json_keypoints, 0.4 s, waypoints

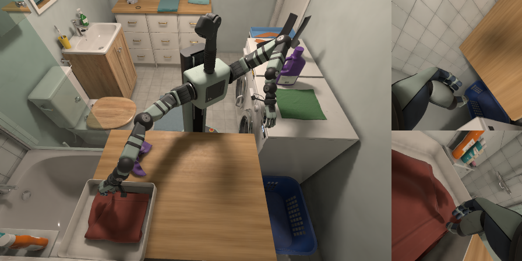R 310 -775 885, -3 -5 -100, -35 -94 5, 21, tips 14 29 104, 18 61 105, 4 62 105, -10 85 103. L 462 120 984, 13 -7 -99, -87 46 -15, 23, tips 13 -21 104, 17 -57 105, 3 -57 105, -11 -57 102. Base. Camera 784 -570 1821, -49 32 -81, 55 84 0
{"right": {"points": [313.3, -769.7, 1005.1, 316.6, -756.2, 884.2, 302.5, -794.2, 886.3], "thumb": [14.5, 28.6, 104.4], "index": [18.1, 61.4, 105.2], "middle": [3.6, 62.1, 105.2], "ring": [-10.5, 84.8, 102.7]}, "left": {"points": [445.5, 128.5, 1102.8, 442.7, 129.8, 980.9, 480.4, 109.7, 987.5], "thumb": [12.6, -21.3, 104.3], "index": [17.5, -57.0, 105.2], "middle": [3.4, -57.1, 105.1], "ring": [-10.5, -57.4, 101.8]}, "base": [0.0, 0.0, 0.000]}

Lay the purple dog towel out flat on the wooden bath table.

{"right": {"points": [308.4, -790.2, 1046.1, 305.6, -778.9, 925.0, 309.8, -819.2, 927.9], "thumb": [14.4, 28.7, 104.4], "index": [18.1, 61.6, 105.2], "middle": [3.7, 62.3, 105.5], "ring": [-10.4, 85.0, 102.6]}, "left": {"points": [445.4, 128.7, 1102.8, 442.5, 129.8, 980.9, 480.4, 109.6, 987.6], "thumb": [12.9, -20.5, 103.9], "index": [17.4, -57.9, 105.1], "middle": [3.2, -57.6, 105.1], "ring": [-10.5, -57.5, 101.8]}, "base": [0.0, 0.0, 0.001]}
